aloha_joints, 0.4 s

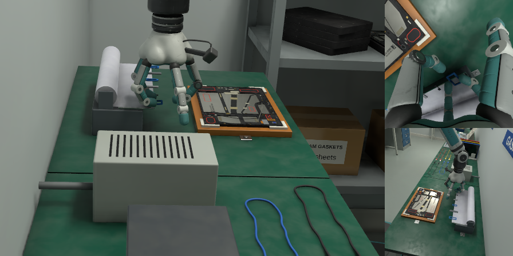R joints -29 72 70 0 38 20, 610 311 60, 0 0 -100, 99 15 0, 37, tips 0 -23 130, 100 -33 139, 18 22 132, -17 22 132, -101 -33 138. Torso joints 866. Base. Camera 503 1506 488, 4 -93 -37, -100 -6 6
[-0.512, 1.254, 1.217, 0.004, 0.670, 0.358, 0.24, 0.000, -0.023, 0.130, 0.100, -0.033, 0.139, 0.018, 0.022, 0.132, -0.017, 0.022, 0.132, -0.101, -0.033, 0.138, 0.866, 0.000, 0.000, 0.000]

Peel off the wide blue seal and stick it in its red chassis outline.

[-0.511, 1.229, 1.245, 0.004, 0.667, 0.357, 0.22, 0.000, -0.024, 0.131, 0.111, -0.036, 0.130, 0.016, 0.021, 0.131, -0.016, 0.022, 0.132, -0.110, -0.035, 0.131, 0.866, 0.000, 0.000, 0.000]
